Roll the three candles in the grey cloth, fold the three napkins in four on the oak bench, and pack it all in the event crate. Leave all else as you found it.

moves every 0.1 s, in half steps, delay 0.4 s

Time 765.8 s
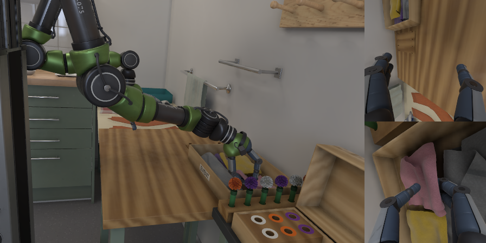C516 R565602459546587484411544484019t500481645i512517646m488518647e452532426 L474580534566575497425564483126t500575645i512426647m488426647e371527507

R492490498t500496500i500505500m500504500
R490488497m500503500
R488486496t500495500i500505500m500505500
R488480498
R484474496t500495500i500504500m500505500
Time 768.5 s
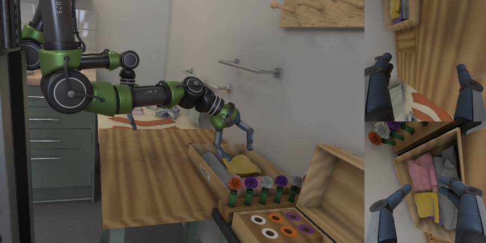C516 R552579457547587490412546489054t500464646i512535646m488535647e436535417 L474580534566575497425564483126t500575645i512426647m488426647e371527507

R535512507500498504500t500504500m500495500
R533514506500498504500t500502501i500496501m500496501
R533514506502498505500t500503500i500498500m500499500
R533516506501498507500t500509498i500494499m500494499
R533516506501496507500t500505500i500495500m500495500
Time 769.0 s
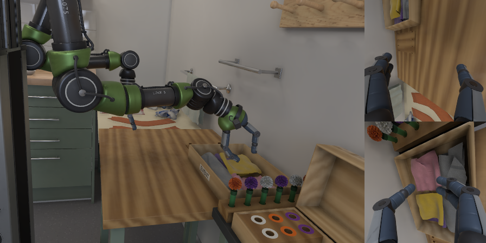C516 R558581458545589490411544488040t500472645i512529646m488529646e442534420 L474580534566575497425564483126t500575645i512426647m488426647e371527507

R535520507501496507500t500504500
R537524506500496509500t500502501i500496500m500496500
R537528506500496509500t500504500i500496500m500495500
R537530506500496509500i500495500m500495500
R533532506500496509500t500504500i500496500m500496500
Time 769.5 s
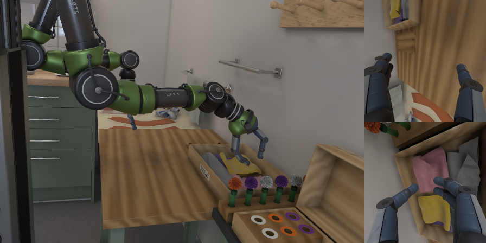C516 R566585460541591491409540486028t500479644i512524646m488523646e450533423 L474580534566575497425564483126t500575645i512426647m488426647e371527507

R528532506500496509500t500504500i500496500m500495500
R522530505500498509500i500495500m500496500
R517528502501498507500t500504500m500496500
R515526501i500496500m500497500
R511524501501498503500t500503499i500498499m500497499
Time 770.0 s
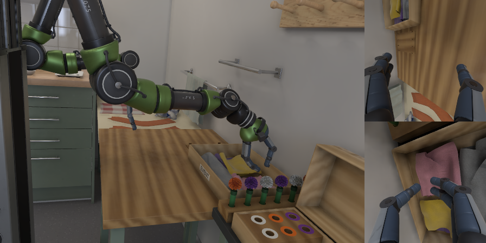C516 R574591461535593492407533484018t500483645i512518646m488517646e461529427 L474580534566575497425564483126t500575645i512426647m488426647e371527507

R508524502501500503500t500501500i500497500m500498500
R506522501500500504500t500503499i500497499m500497499
R506520501t500509497i500493498m500493498
R504518502501500503500t500500501i500499500m500499500
R502514501t500502500i500498500m500498500
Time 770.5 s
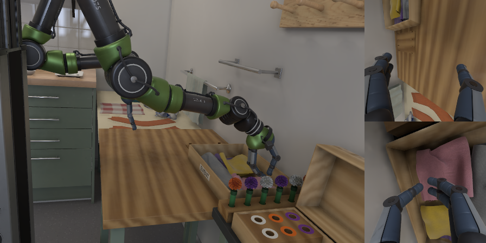C516 R578598462530595493406529482007t500488645i512513646m488511646e469526430 L474580534566575497425564483126t500575645i512426647m488426647e371527507

R498510499502500501500t500496502i500502501m500503501
Ri500502501
R498500499m500502501
Ri500501501
hold
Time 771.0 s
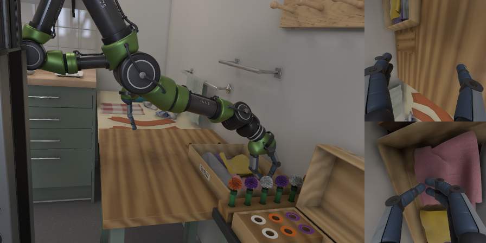C516 R580603463528596493405527482000t500491644i512508645m488508645e473523432 L474580534566575497425564483126t500575645i512426647m488426647e371527507

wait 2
R498500499
R498502499
R498504499
R498504499
R498504499
R498504499
R498504499
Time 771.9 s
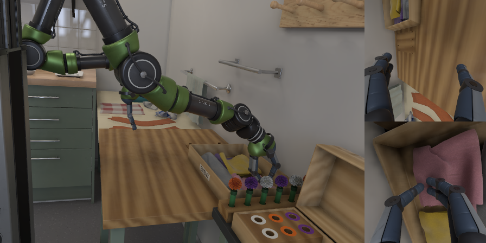C516 R580604463528596494405526482004t500489645i512510647m488510647e473523432 L474580534566575497425564483126t500575645i512426647m488426647e371527507

R498504499
R498504499
R498504499
R498504499
R498504499
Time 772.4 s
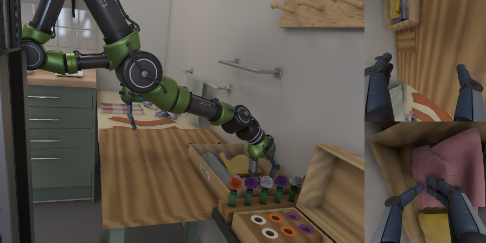C516 R580605463528596494405526482004t500489645i512510647m488510647e474522432 L474580534566575497425564483126t500575645i512426647m488426647e371527507

R498504499
R498504499
R498504499
R498506499m500501500
R498506499
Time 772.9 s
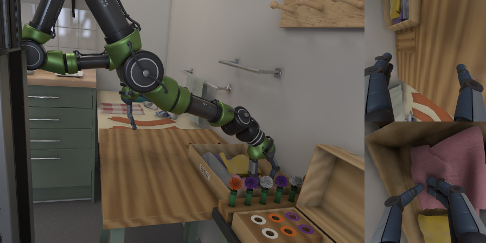C516 R580606463528596494405526482004t500489645i512510647m488510647e475522432 L474580534566575497425564483126t500575645i512426647m488426647e371527507

R498498499m500502501
R498496499m500503502
Rm500504502
hold
hold
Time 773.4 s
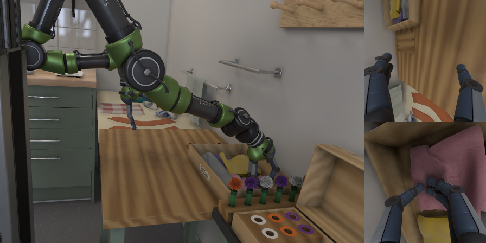C516 R580607463528596494405527482002t500489645i512509646m488508645e476521433 L474580534566575497425564483126t500575645i512426647m488426647e371527507

hold
Rm500504502
R497500501
R498500504
R497500505
R499500506
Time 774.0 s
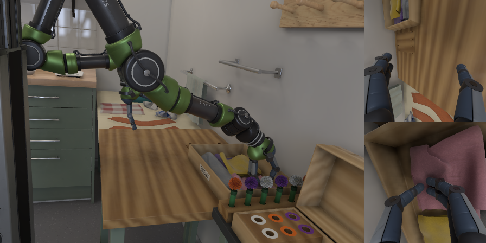C516 R580607463528596494405527482003t500489645i512510647m488509646e475522432 L474580534566575497425564483126t500575645i512426647m488426647e371527507

R499500506
R498500508m500505502
R498500508
R498500508
R499500506
hold
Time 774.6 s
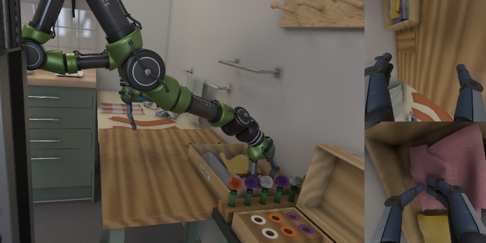C516 R580607464528596494405526482003t500489645i512510647m488509646e476521433 L474580534566575497425564483126t500575645i512426647m488426647e371527507

R498500504
hold
Rm500505502
R498500499
hold
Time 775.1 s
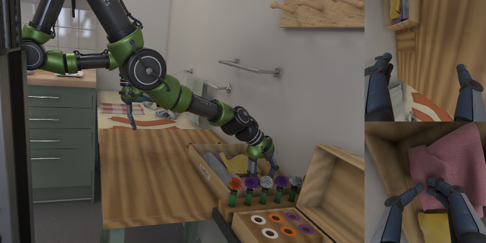C516 R580607465528596494405526482003t500489645i512510647m488510647e476521434 L474580534566575497425564483126t500575645i512426647m488426647e371527507

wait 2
R498498499
R498494499
R496488498
R496478498m500504501
R496468498
R493456496m500498499
R485446494m500496499
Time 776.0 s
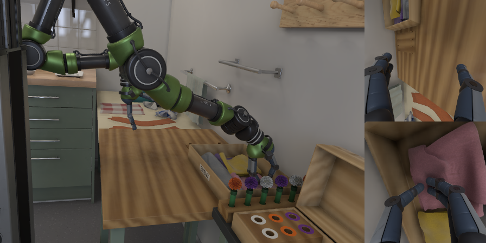C516 R580606466528596494405526482004t500489645i512510647m488511647e476521434 L474580534566575497425564483126t500575645i512426647m488426647e371527507

R481438492m500496499
R477436492
R480444494
R485454494
R490474497
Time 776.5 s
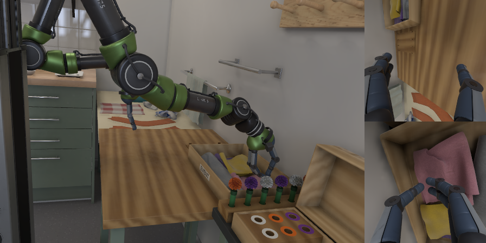C516 R578598465528596494405527482004t500489645i512510647m488512647e471524432 L474580534566575497425564483126t500575645i512426647m488426647e371527507

R495486497
hold
R498498499
hold
Rt500498500i500501500m500501499
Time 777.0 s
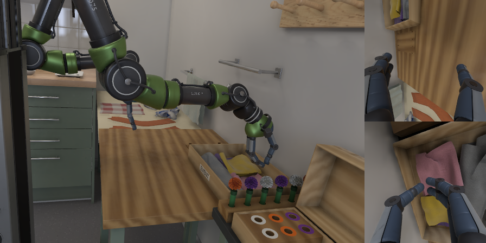C516 R575588464528596494405527482004t500489645i512510647m488510647e465527429 L474580534566575497425564483126t500575645i512426647m488426647e371527507

R495496497
R490492497t500497500i500503500m500503500
R482488495i500503500
R476484494t500496500i500505500m500504500
R471480491t500496500m500504500
R465478488t500496500i500504500m500504500
R464478487t500495500i500505500m500505500
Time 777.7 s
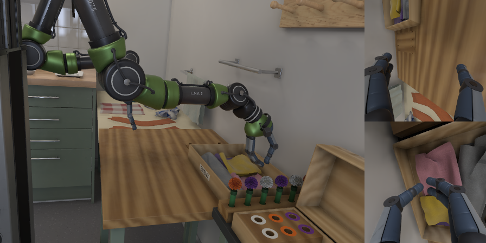C516 R574588463528596494405526482007t500487645i512511647m488511646e464528429 L474580534566575497425564483126t500575645i512426647m488426647e371527507

R464478487m500504500
R465478488t500495500i500506500m500506500
R464478490i500504500
R463480489t500494500i500506500m500506500
R464482487t500496500i500504500m500504500
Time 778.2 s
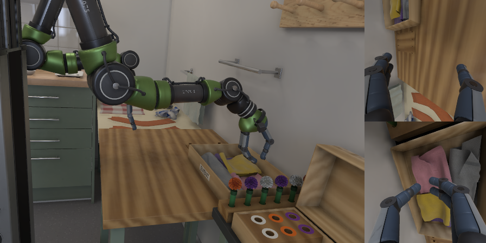C516 R568584462528596494405527482018t500482645i512517647m488517647e458530426 L474580534566575497425564483126t500575645i512426647m488426647e371527507

R464484487t500494500i500506500m500506500
R465484488i500504500m500504500
R464486487t500494500i500506500m500506500
R465488488t500496500i500504500m500504500
R464490487t500494500i500506500m500506500
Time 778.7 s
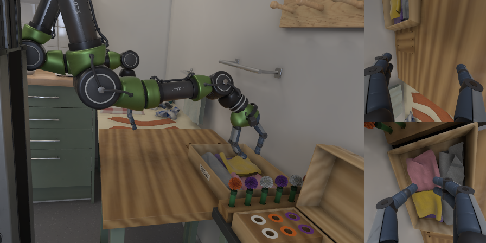C516 R561580459528596494405527482032t500475645i512524647m488524647e450533423 L474580534566575497425564483126t500575645i512426647m488426647e371527507

R465490488t500497500i500504500m500504500
R465490488t500494500i500506500m500506500
R465490488t500496500i500504500m500504500
R465492488t500493500i500507500m500507500
R465492488t500497500i500504500m500504500
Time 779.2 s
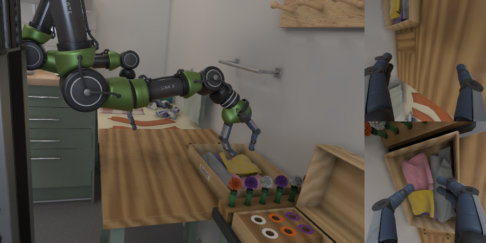C516 R553577457528596494405527482047t500468645i512531647m488531647e443534420 L474580534566575497425564483126t500575645i512426647m488426647e371527507

R464492487t500494500i500507500m500507500
R465490488t500496500i500504500m500504500
R464492487t500493500i500507500m500507500
R465492488t500496500i500503500m500503500
R465492488t500493500i500507500m500507500
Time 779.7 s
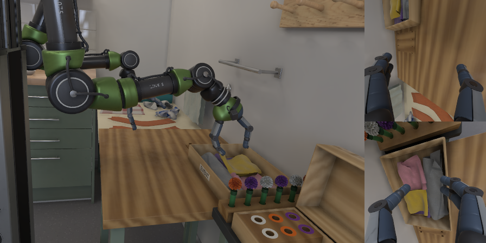C516 R546575454528596494405526482062t500460645i512539647m488539647e437535417 L474580534566575497425564483126t500575645i512426647m488426647e371527507

R465492488t500496500i500504500m500504500
R465494488t500493500i500507500m500507500
R465492488t500496500i500504500m500504500
R465494488t500494500i500507500m500507500
R467494489i500504500m500504500
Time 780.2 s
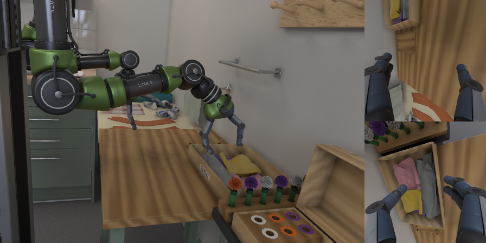C516 R539573452528596494405527482076t500453645i512546647m488546647e430535413 L474580534566575497425564483126t500575645i512426647m488426647e371527507

R466494486t500494500i500507500m500506500
R468494487
R466494486t500494500i500506500m500507500
R467496489
R465496488t500494500i500506500m500506500
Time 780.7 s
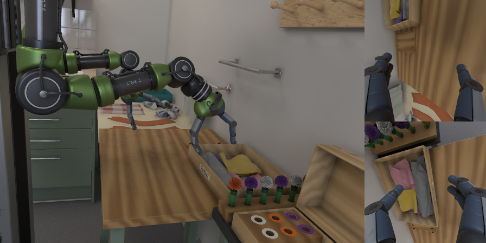C516 R531572449528596494405527482092t500445646i512554647m488554647e423535410 L474580534566575497425564483126t500575645i512426647m488426647e371527507

R467496489t500495500m500504500
R466496486t500494500i500506500m500506500
R468496487
R466498486t500495500i500505500m500505500
R467498489t500495500i500504500m500504500
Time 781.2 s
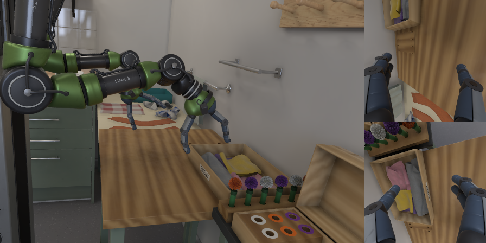C516 R525571447528596494405527482108t500437646i512562647m488562647e417534406 L474580534566575497425564483126t500575645i512426647m488426647e371527507

R470500488t500495500i500505500m500504500
R473498490t500496500i500504500m500504500
R480500491
R485498494
hold
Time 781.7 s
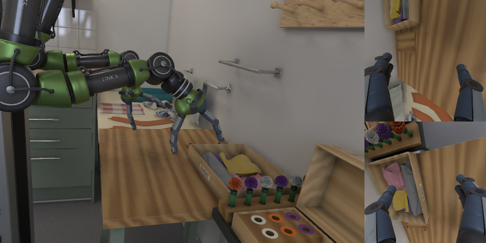C516 R517571444528596494405527482124t500429646i512570647m488570647e411533402 L474580534566575497425564483126t500575645i512426647m488426647e371527507

R496500500
hold
hold
hold
hold
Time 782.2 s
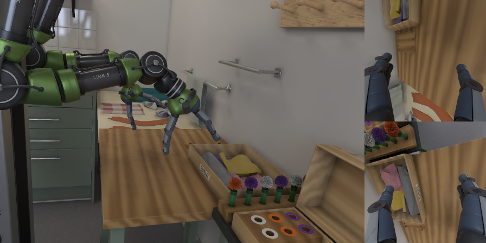C516 R513571442528596494405527482126t500425645i512574647m488574647e407531400 L474580534566575497425564483126t500575645i512426647m488426647e371527507

hold
hold
R500500500
hold
hold
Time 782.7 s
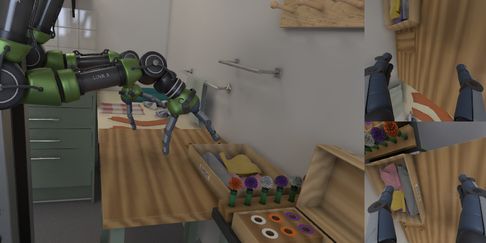C516 R513571443528596494405527482126t500425645i512574647m488574647e407531400 L474580534566575497425564483126t500575645i512426647m488426647e371527507

hold
hold
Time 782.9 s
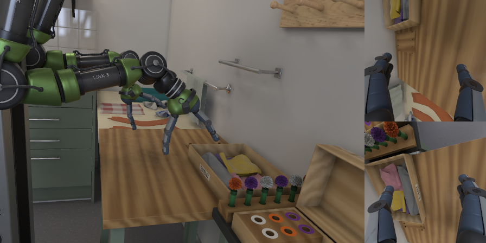C516 R513571443528596494405526482126t500425645i512574647m488574647e407531400 L474580534566575497425564483126t500575645i512426647m488426647e371527507

R500498500
done
